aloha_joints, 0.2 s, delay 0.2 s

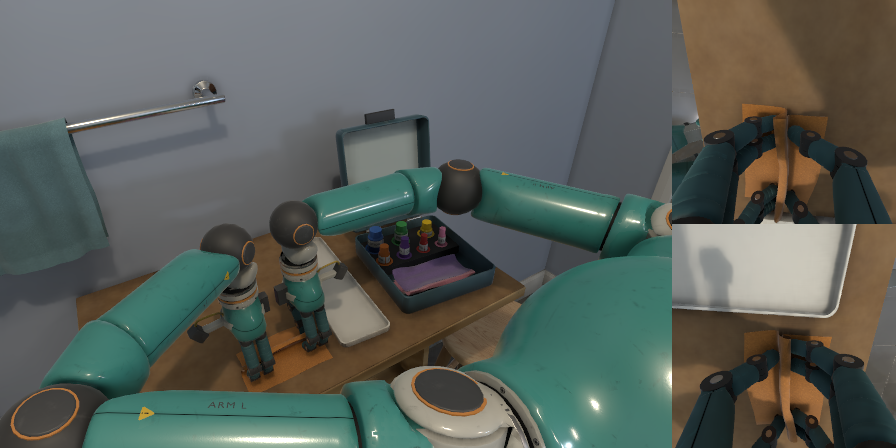R joints 131 10 -73 68 92 -94 -92, 452 188 15, -1 0 -100, -100 4 1, 8, tips 0 -13 143, 12 12 145, -12 11 145. L joints 113 94 -74 121 -80 85 51, 456 291 15, 0 -1 -100, 100 -4 0, 7, tips 0 13 143, 12 -12 145, -12 -12 145. Torso joints 267. Camera -40 427 593, 71 -45 -54, -56 -83 -5
[1.976, 1.648, -1.283, 2.119, -1.391, 1.485, 0.898, 0.06, 0.000, 0.013, 0.143, 0.012, -0.012, 0.145, -0.012, -0.012, 0.145, 2.283, 0.178, -1.276, 1.190, 1.613, -1.632, -1.597, 0.06, 0.000, -0.013, 0.143, 0.012, 0.012, 0.145, -0.012, 0.011, 0.145, 0.267]

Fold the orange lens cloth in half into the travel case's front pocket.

[1.970, 1.651, -1.285, 2.129, -1.393, 1.480, 0.903, 0.01, 0.000, 0.009, 0.142, 0.012, -0.009, 0.145, -0.012, -0.009, 0.145, 2.278, 0.179, -1.277, 1.203, 1.614, -1.632, -1.587, 0.01, 0.000, -0.010, 0.143, 0.012, 0.009, 0.145, -0.012, 0.009, 0.145, 0.267]
